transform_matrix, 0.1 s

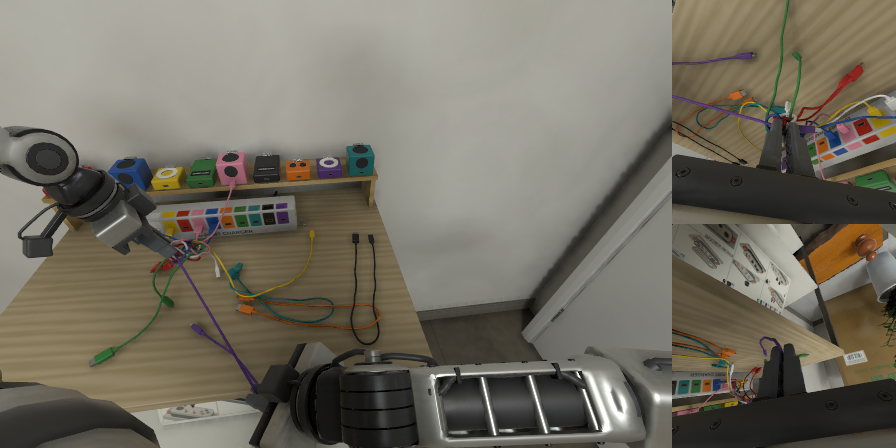R 197 187 73, -5 71 -70, -100 -7 0, 2. L 305 439 144, 30 -13 -94, 45 89 2, 7. Base. Head 25 42. Camera 116 35 506, 67 31 -67, 42 -91 0
right matrix: 0.048 -0.998 -0.048 0.197 -0.700 -0.068 0.711 0.187 -0.712 0.000 -0.702 0.073; gripper: 0.002
left matrix: -0.841 0.450 0.301 0.305 0.430 0.893 -0.135 0.439 -0.329 0.016 -0.944 0.144; gripper: 0.007
base: 0.000 0.000 0.000
head: 0.435 0.734

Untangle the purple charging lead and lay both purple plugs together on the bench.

right matrix: 0.049 -0.997 -0.055 0.193 -0.706 -0.074 0.704 0.178 -0.706 0.004 -0.708 0.070; gripper: 0.000
left matrix: -0.837 0.447 0.314 0.307 0.433 0.894 -0.119 0.443 -0.334 0.036 -0.942 0.146; gripper: 0.004
